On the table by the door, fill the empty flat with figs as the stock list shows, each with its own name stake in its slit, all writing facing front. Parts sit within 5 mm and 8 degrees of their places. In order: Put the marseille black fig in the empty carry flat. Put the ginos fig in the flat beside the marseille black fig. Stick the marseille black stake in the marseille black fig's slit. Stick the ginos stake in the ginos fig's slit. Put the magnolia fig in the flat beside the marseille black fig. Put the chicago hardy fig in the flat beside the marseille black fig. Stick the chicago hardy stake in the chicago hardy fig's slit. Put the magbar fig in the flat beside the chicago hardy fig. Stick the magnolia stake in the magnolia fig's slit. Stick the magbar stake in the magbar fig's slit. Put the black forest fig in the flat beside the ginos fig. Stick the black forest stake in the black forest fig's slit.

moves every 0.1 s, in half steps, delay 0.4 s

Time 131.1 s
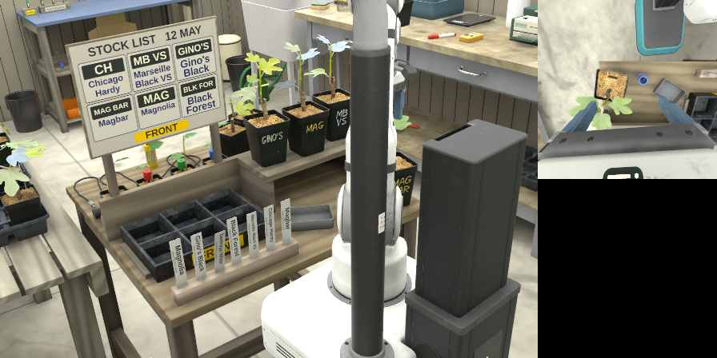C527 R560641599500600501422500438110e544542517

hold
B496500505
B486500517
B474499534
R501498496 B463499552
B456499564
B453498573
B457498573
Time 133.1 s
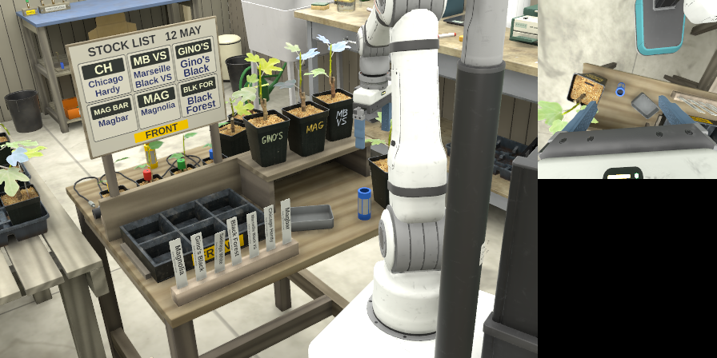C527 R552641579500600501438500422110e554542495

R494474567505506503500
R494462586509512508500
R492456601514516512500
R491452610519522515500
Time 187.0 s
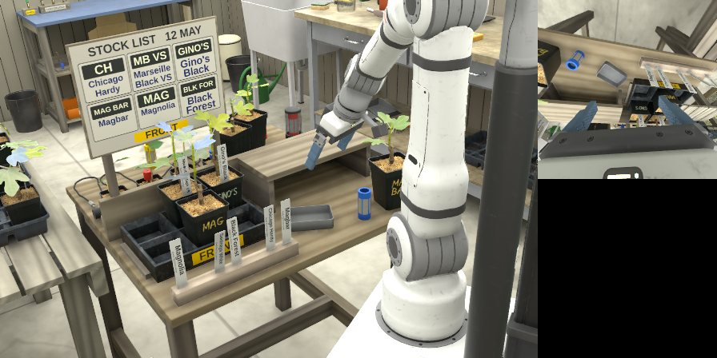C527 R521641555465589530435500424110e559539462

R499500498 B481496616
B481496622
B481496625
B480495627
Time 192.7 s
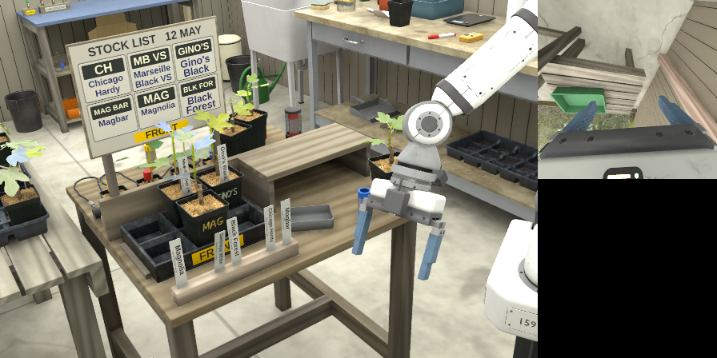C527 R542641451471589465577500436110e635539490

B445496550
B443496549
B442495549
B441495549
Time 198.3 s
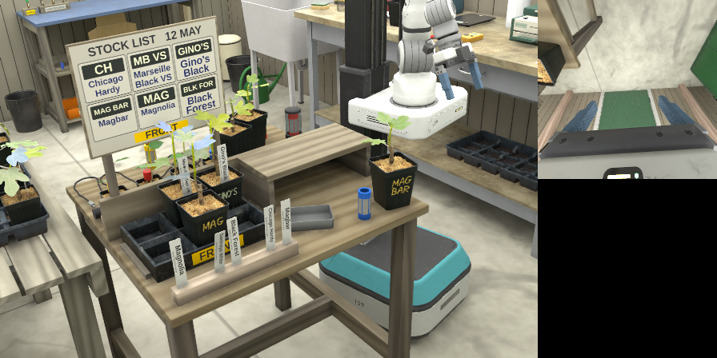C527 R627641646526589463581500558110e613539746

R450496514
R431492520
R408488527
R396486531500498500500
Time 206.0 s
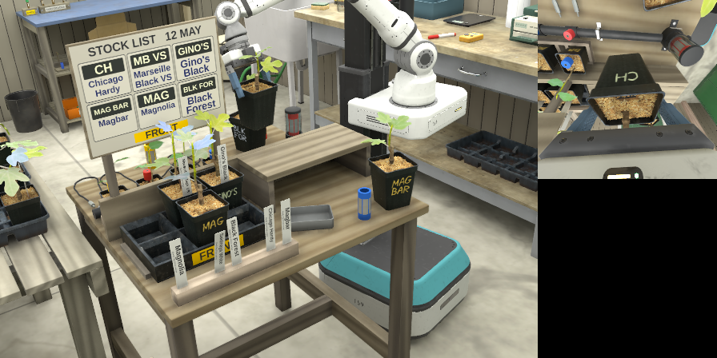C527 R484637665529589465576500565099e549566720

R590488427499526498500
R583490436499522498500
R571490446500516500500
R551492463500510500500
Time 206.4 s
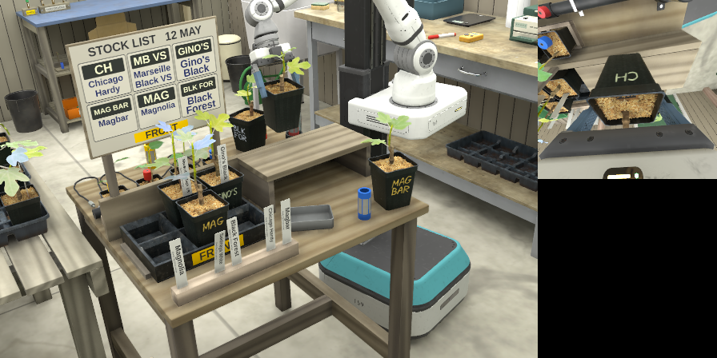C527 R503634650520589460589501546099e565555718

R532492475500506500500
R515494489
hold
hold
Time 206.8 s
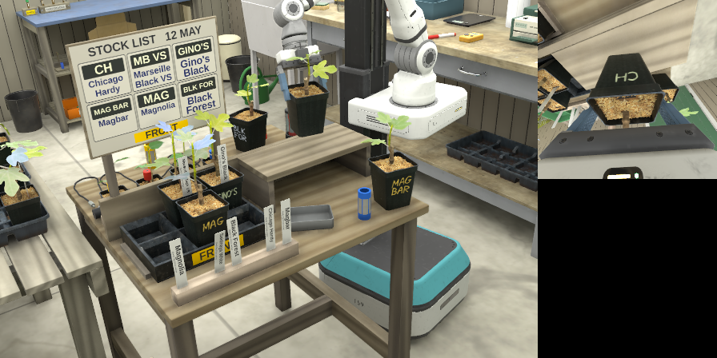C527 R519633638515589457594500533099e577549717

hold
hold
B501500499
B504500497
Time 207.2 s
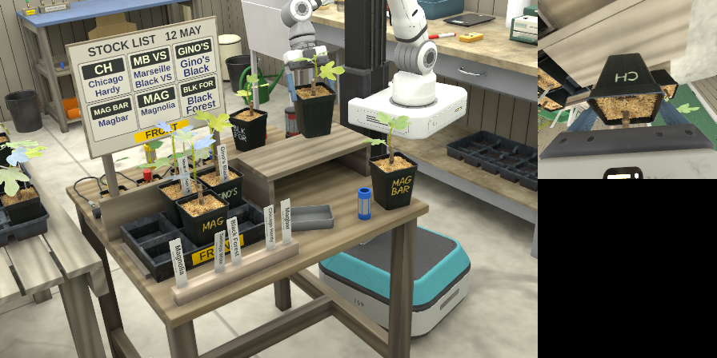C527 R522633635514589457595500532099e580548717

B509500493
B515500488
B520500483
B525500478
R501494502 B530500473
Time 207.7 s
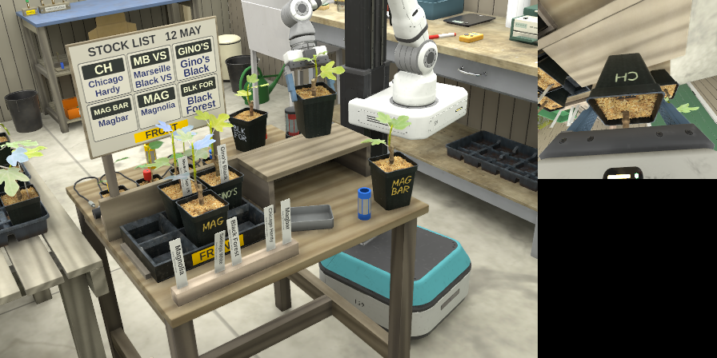C527 R523633635514589457595500532099e580548716

B535500468
B539499464
R500496500 B543499459
B547499454
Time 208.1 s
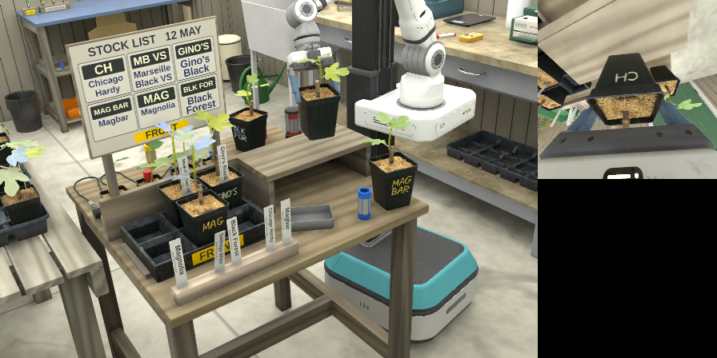C527 R525633631513589457596500529099e585548711

B551498450
R501494502 B555498447
B557498443
B559497441
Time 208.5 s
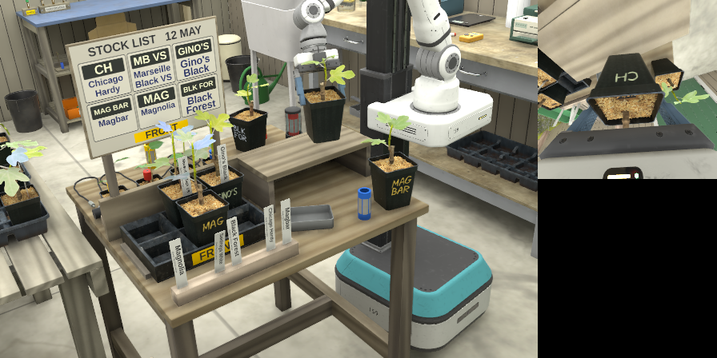C527 R528633624510589456597500523099e592548702

B561496438
B564495436
B565495436
B565495436
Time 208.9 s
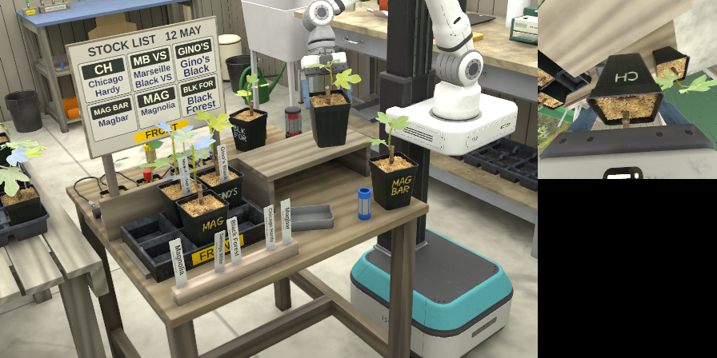C527 R531633616506589455599500514099e602548687

B566494435
B566493436
R500496500 B565493438
B565493439
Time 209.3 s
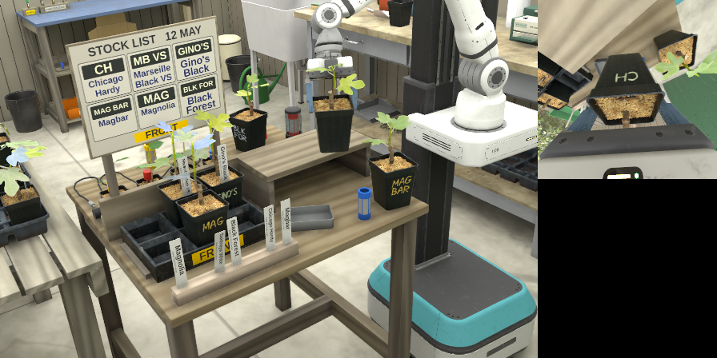C527 R533633607501589455600500502099e611548669

B564492443
B562493447
B559494453
B557493457
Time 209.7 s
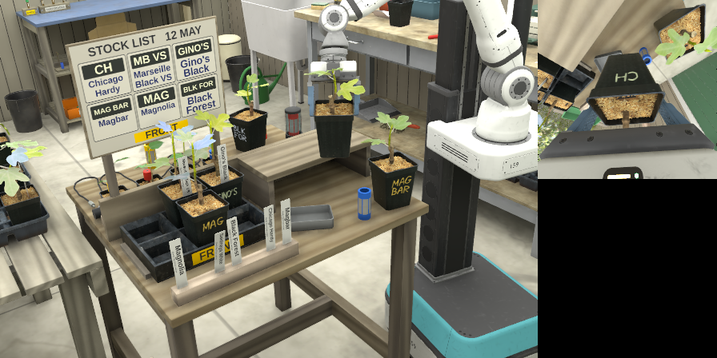C527 R532633599494589455599500488099e619548650

B554494461
B550494466
B547494471
R500494500 B544495475
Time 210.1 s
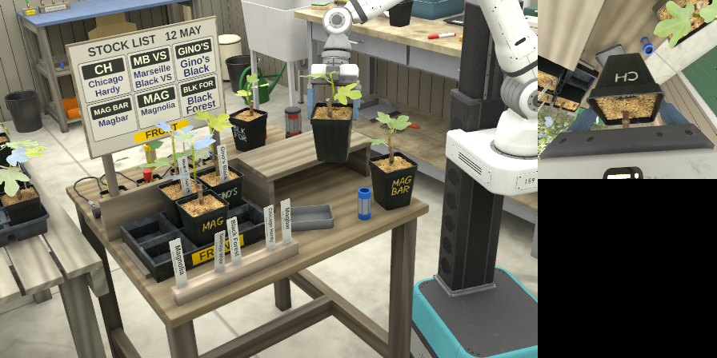C527 R530633593488589456597500475099e623548631

B539495479
B535495482
B531495484
R502494499 B527495488
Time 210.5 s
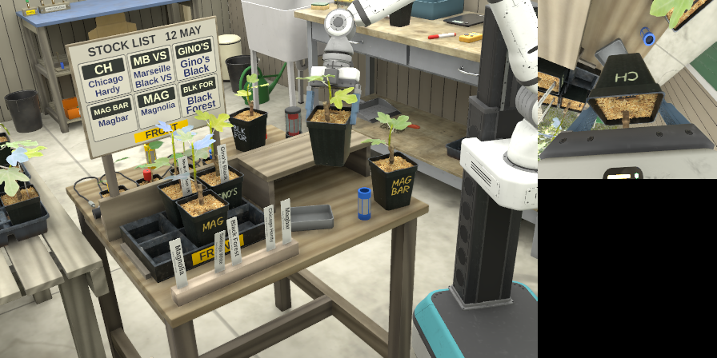C527 R528633587484589458593500464099e625548615

B521496492
R503494501 B516496495
B512496496
hold
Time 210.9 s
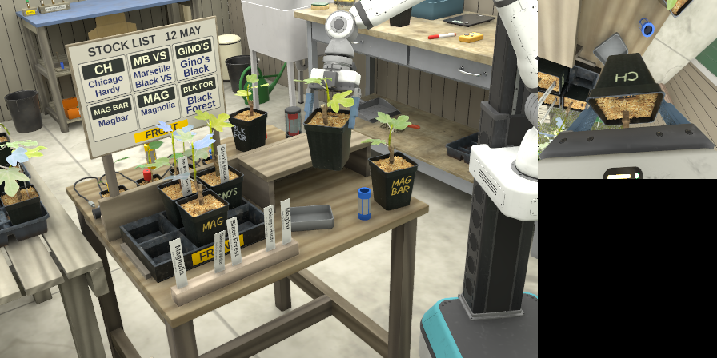C527 R527633582481589459591500459099e625548603

B505495495
B507495490
B512495483
B517496476
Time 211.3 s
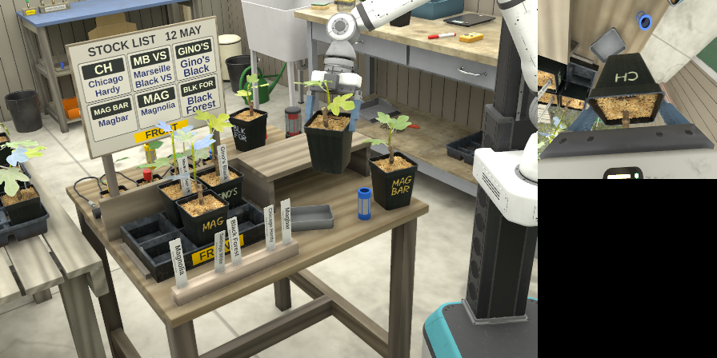C527 R527633578481589459590500457099e625548598

R501494504 B523496471
B528496465
B534497461
B538498458
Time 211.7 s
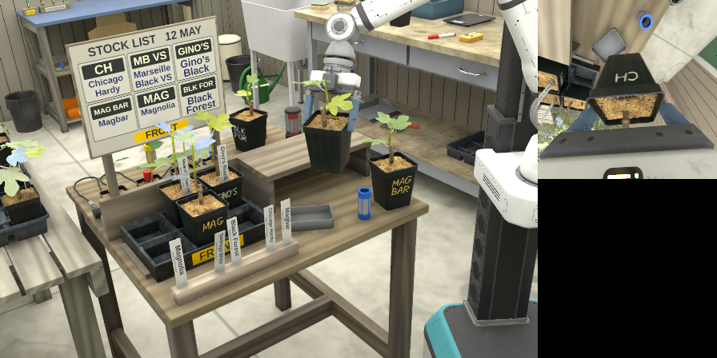C527 R526633579480589460589500455099e625548596

B541498450
B545498440
B548498431
R501496502 B551497423
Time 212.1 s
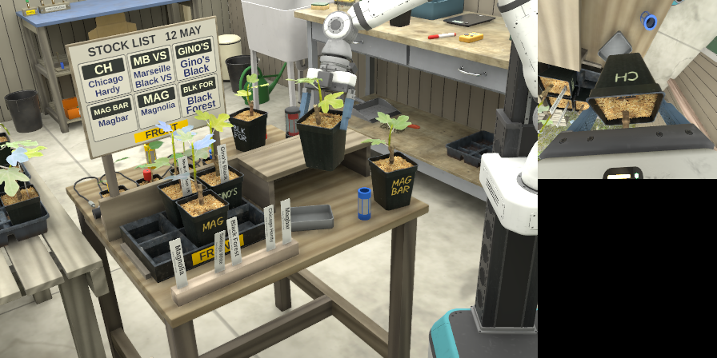C527 R523633583476589462584500446099e623548590

B553498417
R503494503 B556497411
B559496404
R500496500 B561496397
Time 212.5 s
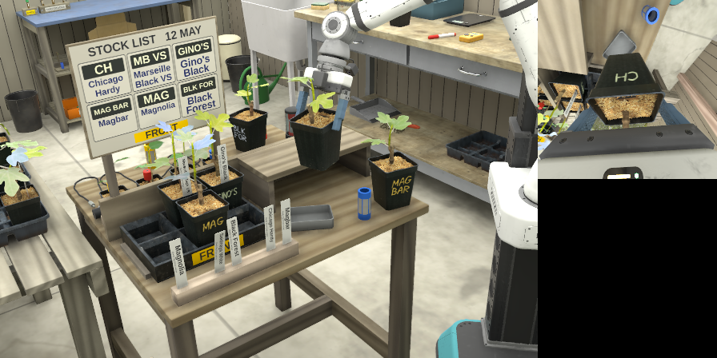C527 R519633585471589466576500435099e619548579

B562495391
R503494503 B564493385
B565492382
B565493381
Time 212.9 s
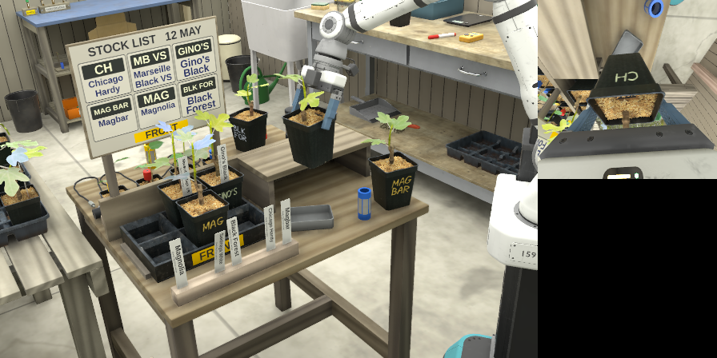C527 R515633590465589472563500422099e612548566

B566490378
B568487380
R492500500 B564493392
B561494397
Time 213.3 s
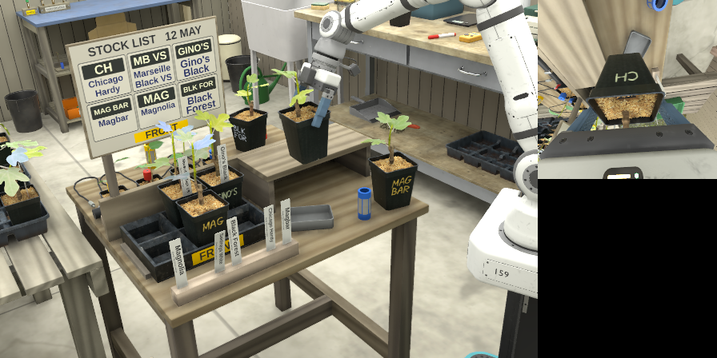C527 R513634598460589480544500410099e602548553

B563489399
B561491407
R494500495 B554496417
B554493414
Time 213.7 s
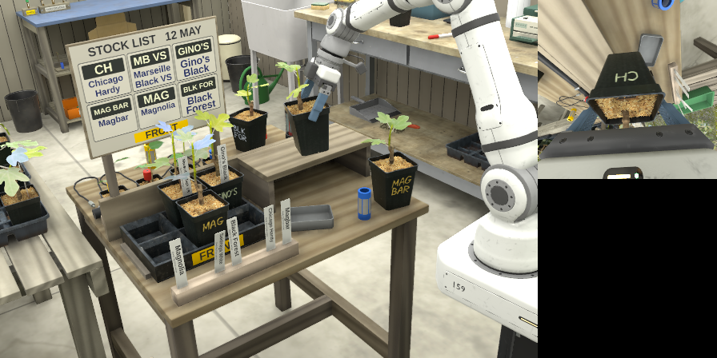C527 R516633611455589491519500402099e590549544

B552492419
B546497430
B543496429
B542493435
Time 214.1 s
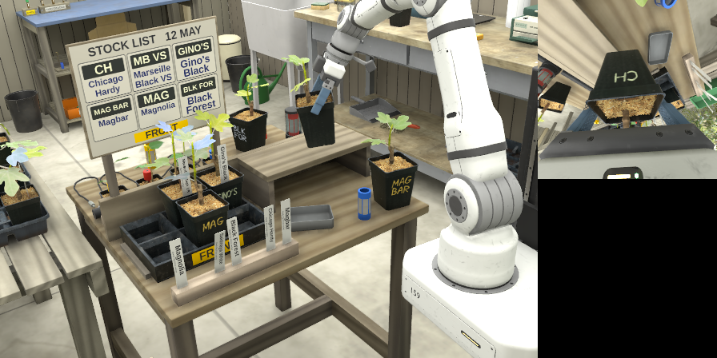C527 R521632621454589502496501400099e576548539

B536496446
R501494496 B531497454
R509488495 B527496460
B522496470
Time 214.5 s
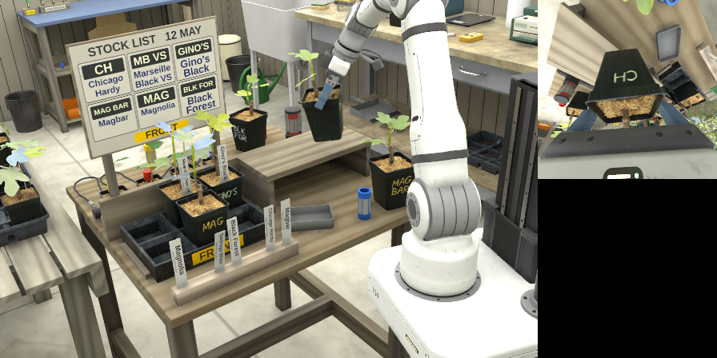C527 R525632629456589511478500403099e564548537

B516497479
R506490494 B512497484
R497494499 B507497490
hold
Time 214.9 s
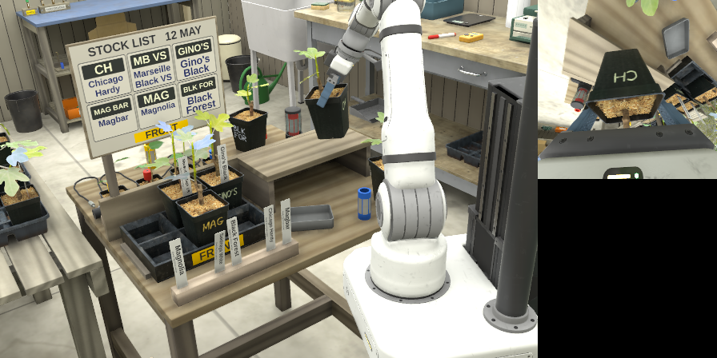C527 R527633633458589515466500406099e556548536

hold
hold
hold
hold
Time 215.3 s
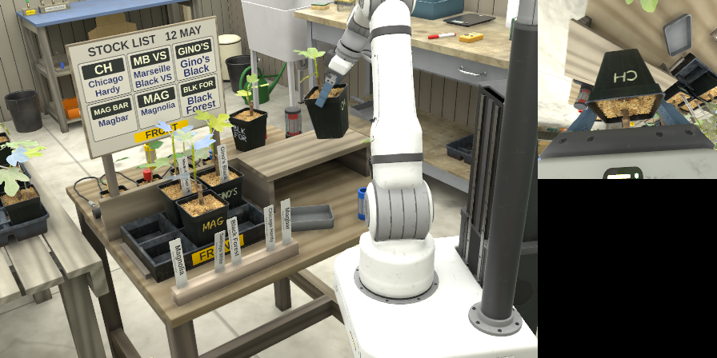C527 R527633634458589517463500407099e553548536

hold
hold
hold
R493492490 B500500500
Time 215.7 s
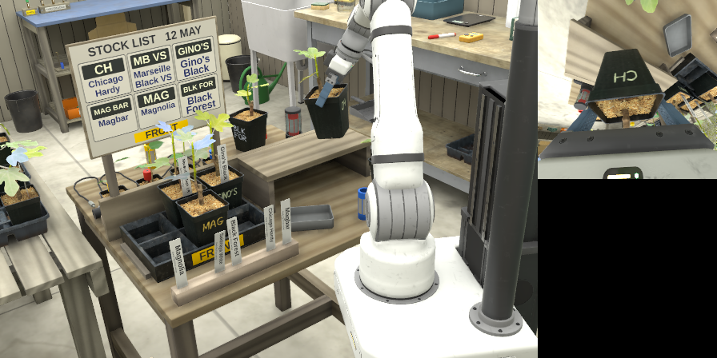C527 R528633633458589517463500407099e553548536

R481488481
R462478466500502500500
R442470457500504500500
R425460448503508501500
R415452443503510503500
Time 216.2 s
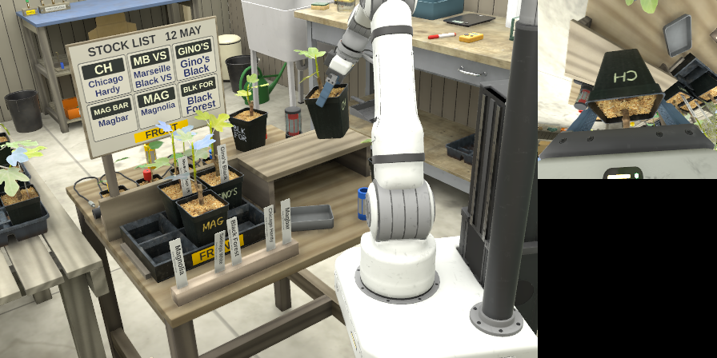C527 R528633633458589517463500407099e553548536

R410446440503512503500
R408446441503512501500
R406446442503514501500
R409446443503516503500
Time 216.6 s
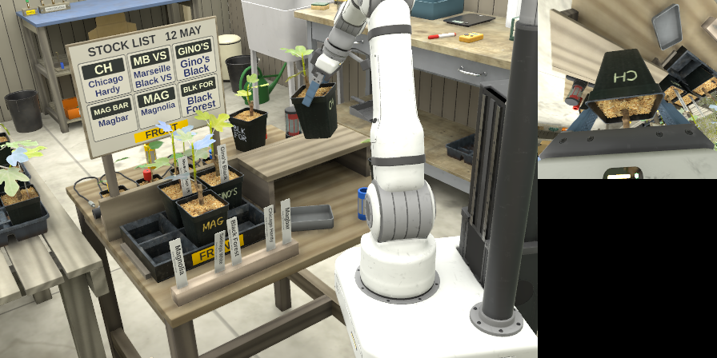C527 R517629625458589519460500408099e549545527

R409444443504516505500
R409444445503516503500
R407446445503518503500
R406446448503518503500
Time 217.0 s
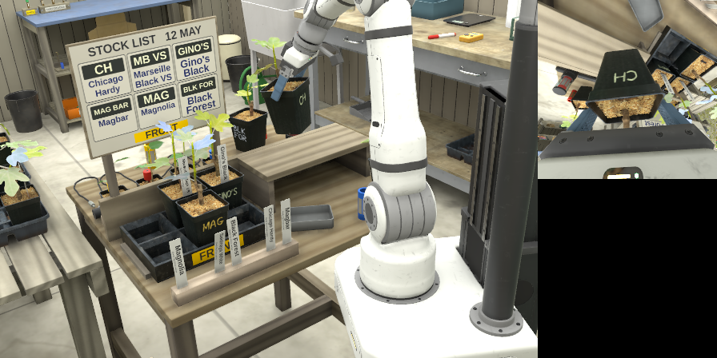C527 R499619614459588524452502412099e547541514

R405448446504518505500
R405448446504518505500
R405454444504520505500
R403458447503518503500
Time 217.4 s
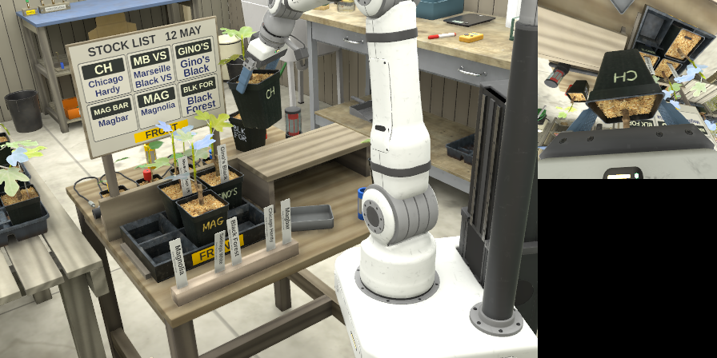C527 R480609602461587531442502419099e546539504

R401466445503518503500
R398472444503516503500
R398482442504516505500
R398492444504514505500
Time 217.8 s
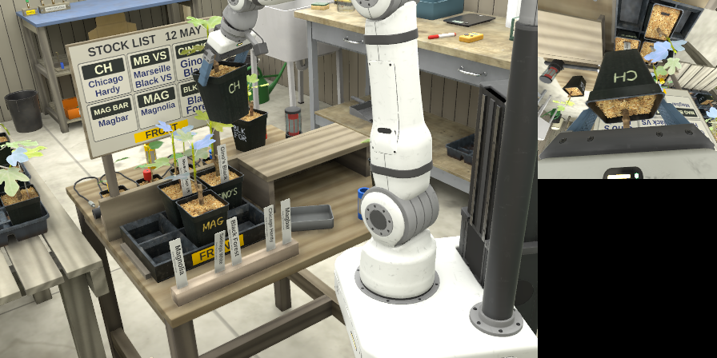C527 R461600591463585538431503427099e545539502

R399506446501514504500
R401518445501512504500
R404536448503510503500
R410550453503508501500
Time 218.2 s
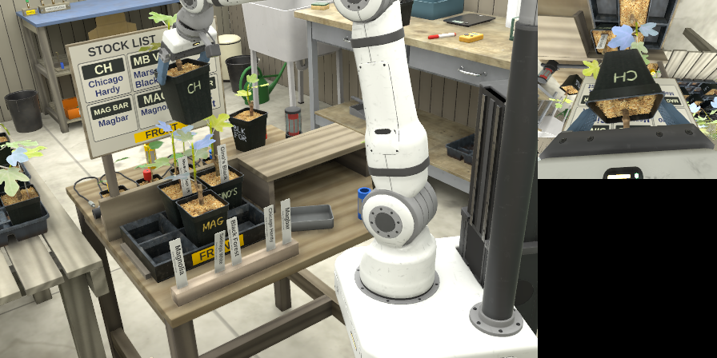C527 R440595580467584544423503436099e537540504

R421568462
R433584473
R457598489501500502500
R476608503
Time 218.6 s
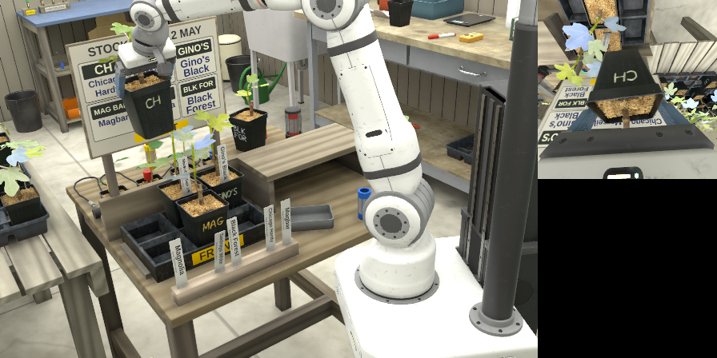C527 R420600569469582548418502443099e524544506

R495612516
R507612523
R517610526
R524608528
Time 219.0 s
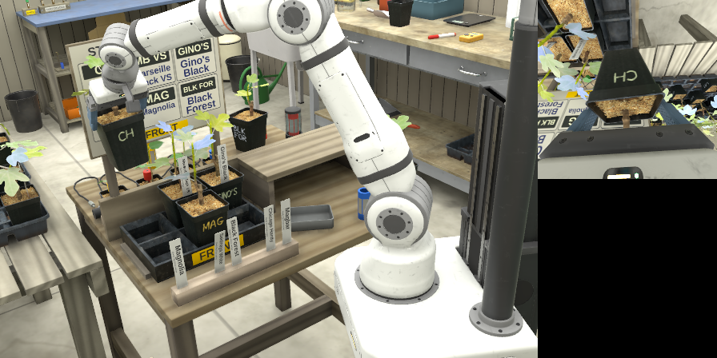C527 R405617564470582549416502445099e510549507

R523596526
R519580519
R512556511
R508536504
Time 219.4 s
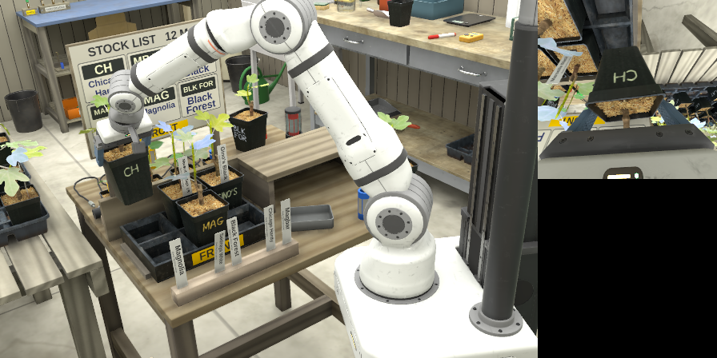C527 R405640568469582549417501445099e503553511

R506514500502502499504
R504500499502500499500
hold
hold
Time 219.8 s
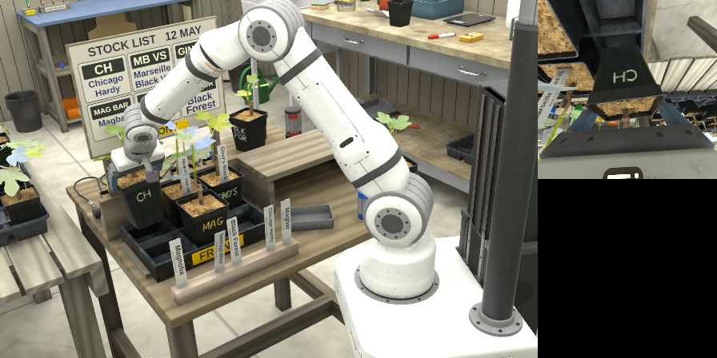C527 R407658572469582548417501445099e498558516

hold
hold
R503502501503500503500
R504512501506500506500
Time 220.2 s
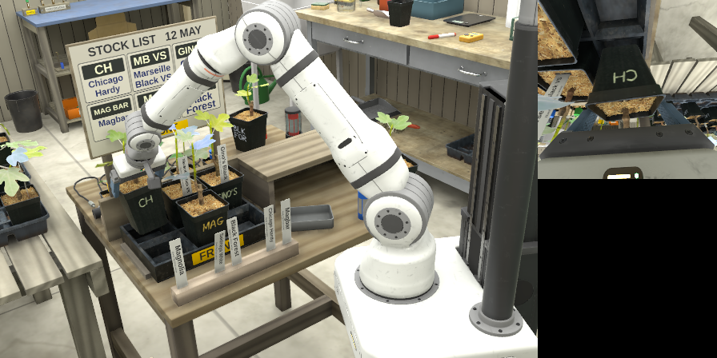C527 R408661572470582549417502445099e496559516

R505526503507500510500
R504532501507500510500
R504536501507498508500
R504534499
R504530499
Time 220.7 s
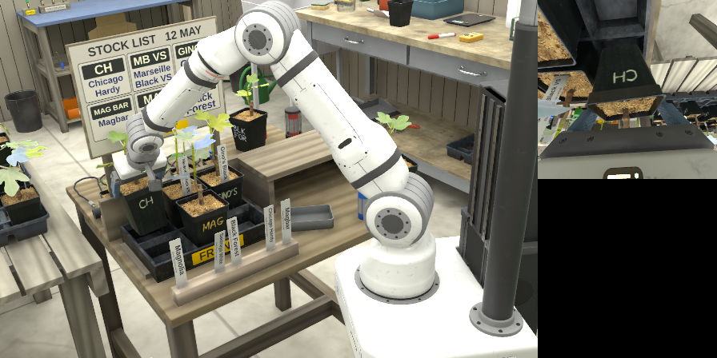C527 R408662572468580550416501445099e496559516

R503526501500502500510
R502514499500502500504
hold
hold
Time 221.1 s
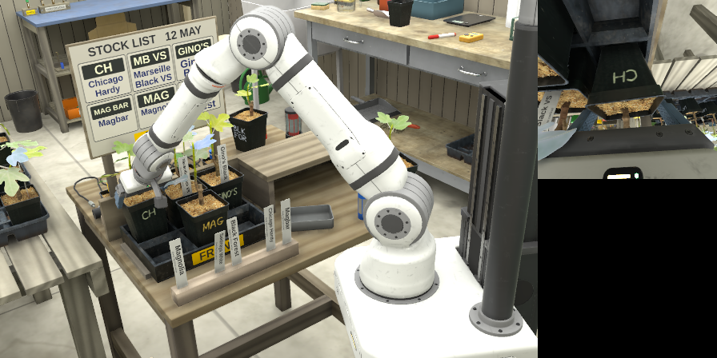C527 R408670572463576553417499444099e493561517

hold
hold
hold
hold
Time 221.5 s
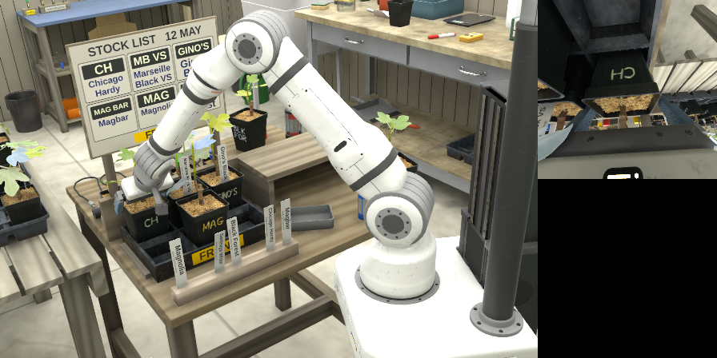C527 R408673572463576553417498445108e491563518

R504492492
R510482484
R514462464500498500500
R514450445499494498500
R508448424500482492500
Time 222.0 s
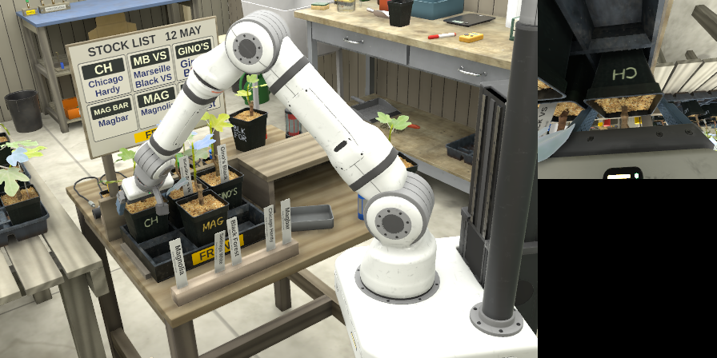C527 R409674573464576553417499445103e491563518

R503456411497472484500
R507464416496466482500
R519466429496466482460
R535468445496466482460
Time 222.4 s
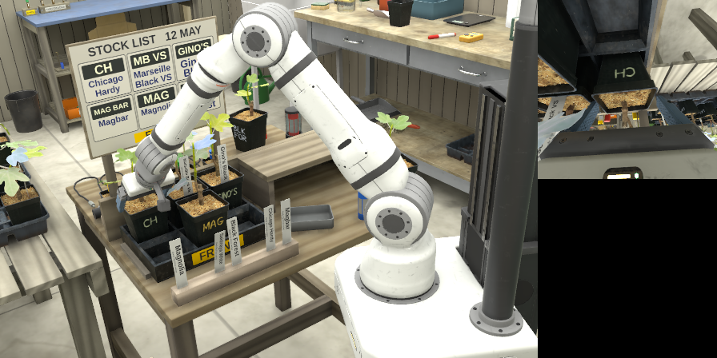C527 R411668567463577552418499443103e496558514

R545470456496466480460
R552474467496464480500
R557476474496464480500
R559476479496464480460
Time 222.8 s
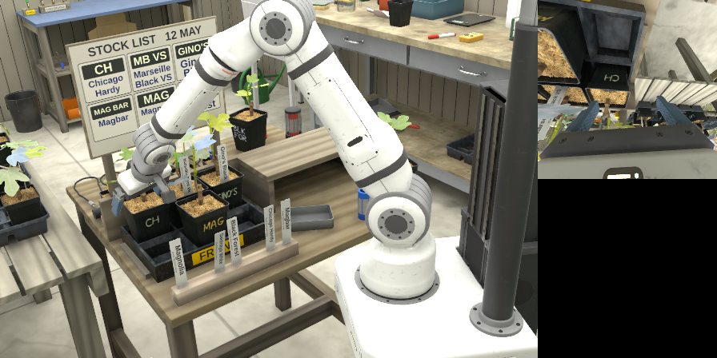C527 R413660550461581543432506427103e504552507

R558478484496464480460
R558480486496462480460
R559480488496462480460
R560480490496462482460
